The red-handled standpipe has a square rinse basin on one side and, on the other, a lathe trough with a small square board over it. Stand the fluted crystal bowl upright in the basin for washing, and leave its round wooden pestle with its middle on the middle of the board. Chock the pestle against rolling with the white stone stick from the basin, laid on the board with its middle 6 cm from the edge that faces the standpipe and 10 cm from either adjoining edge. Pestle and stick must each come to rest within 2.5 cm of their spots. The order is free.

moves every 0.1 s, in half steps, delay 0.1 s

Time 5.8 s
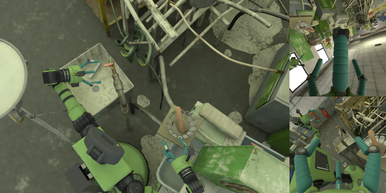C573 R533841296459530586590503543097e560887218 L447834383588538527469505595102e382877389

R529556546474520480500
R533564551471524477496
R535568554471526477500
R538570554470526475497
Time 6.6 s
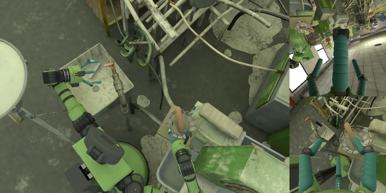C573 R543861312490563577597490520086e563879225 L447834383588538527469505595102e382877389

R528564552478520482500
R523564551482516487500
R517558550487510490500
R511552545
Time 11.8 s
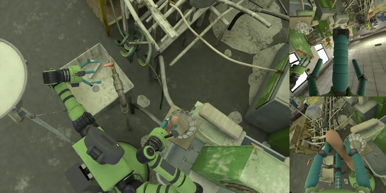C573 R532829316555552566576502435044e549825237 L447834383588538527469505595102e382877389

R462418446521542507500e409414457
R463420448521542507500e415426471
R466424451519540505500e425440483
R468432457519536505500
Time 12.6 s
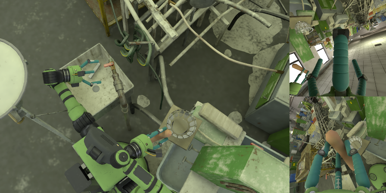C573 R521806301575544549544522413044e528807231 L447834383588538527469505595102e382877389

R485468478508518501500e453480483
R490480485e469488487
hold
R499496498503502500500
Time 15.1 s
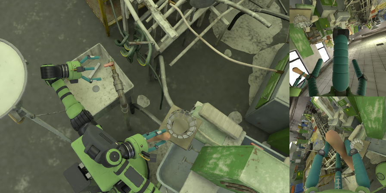C573 R519788296580543542533528410044e520792229 L449822382590538523473507596102e382866389

L552506484488522494500e515512509
R500500500 L556506481484526493500
L564506477480528491500
L568506473477530490500e513516507
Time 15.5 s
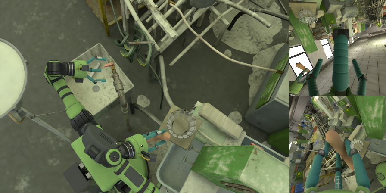C573 R519788297580543542533528410044e520792229 L459823380593536507487516598102e384868390

L573506472474532487500e516518507
L573504470470532485500e520520509
L576504470466532483500e523522510
L577502469461532483500e523522510
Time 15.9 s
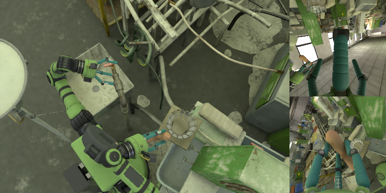C573 R519788296580543542533528410044e520792229 L471824375594529485506531595102e387870391

L579502470458532483500e526524510
L580502475454528481500e525526508
L579504480449526482500e527528509
L580506485447522481500e526528507
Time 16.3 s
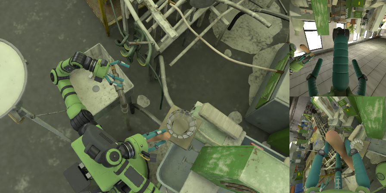C573 R519788297580542542533528410044e520791229 L482825371592516465523548585102e390873392

L579508490443518484500e529530507
L582514496442512485500e532530508
L582520503442508488500e532530508
L583530508440504492500e531528506
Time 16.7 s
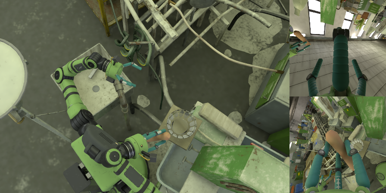C573 R519788297580543542533528410044e520792229 L497826369588492453538571559102e396878394

L582538513441500496500e529524505
L583550518442494501500e528524503
L580562520444490504500e530524502
L577574520447488507500e525520503
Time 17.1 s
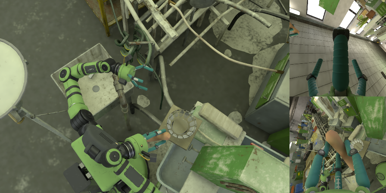C573 R519788297580542542533528410044e520791229 L511833371587475459540585533102e401882395

L575586520450486512500
L571596518454484516500
L564602516458482518500
L556606512462482520500
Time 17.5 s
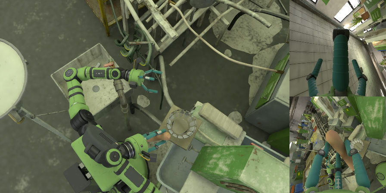C573 R519788297580543542533528410044e520792229 L524847374592471473533594510102e405886395

L547608508466482522500
L539608507470482524500
L531606503476482524500
L524600501480484523500
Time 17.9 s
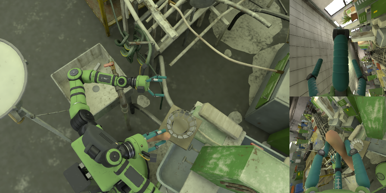C573 R519788297580543542533528410044e520792229 L532864375597478488521597494102e409887396

L517592499483486521500
L513582497487488518500
L509570498489488519500
L506558498493492516500
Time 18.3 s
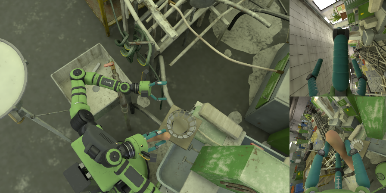C573 R519788297580543542533528410044e520792229 L535880375599489497511598486102e411889395

L503542497494494512500
L500530497496496508500
hold
L500508500
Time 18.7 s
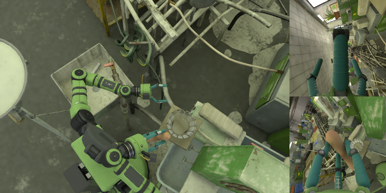C573 R519788297580543542533528410044e520792229 L535886375600495501505598483102e412889395

L500502500
hold
hold
L514500492494496505460
L529502482488492510460
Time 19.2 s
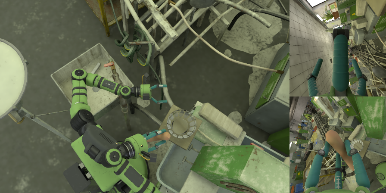C573 R519788297580543542533528410044e520792229 L535887375600496502505598483102e412890395

L547502470483490517460
L558504461479488522461
L561502451476486527500e609482508
L556498445472486533500
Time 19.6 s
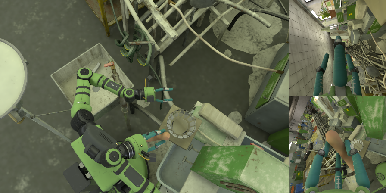C573 R519788297580542542533528410044e520792229 L542887371600503507499597474055e421889397

L545492438473486537500
L533486435474488538500
L516482431474490538500
L505480429474492538500
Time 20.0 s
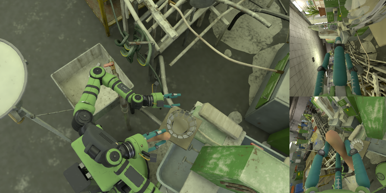C573 R519788297580543542532528410044e520791229 L551886360596526513482588457054e445883396

L495480427473494540500
L487480426473496540500
L478482425473498540500
L473482424473500540500
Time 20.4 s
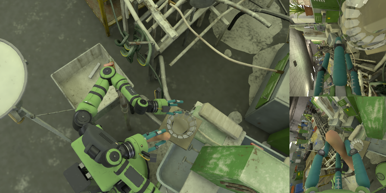C573 R519788297580543542532528410044e520791229 L550882348587548510465575443054e459876393

L471486426473502540500
L468488425473502540500
L470496427473504537500
L471500428473504537500
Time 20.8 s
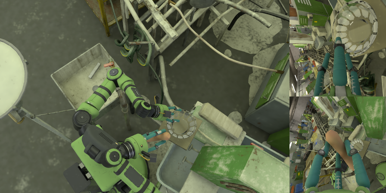C573 R519788297580543542533528410044e520791229 L545880336574567501450555433054e469870388

L472504433473504534500
L474506439477504532500
L477508446478504527500
L480508452482504525500
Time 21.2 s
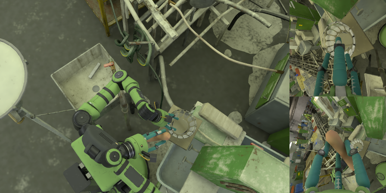C573 R519788296580543542533528410044e520791229 L541881326561578490441537428054e474869384

L482506458483504521500
L485504466485504517500
L491502476489502512500
L496502488495502507500
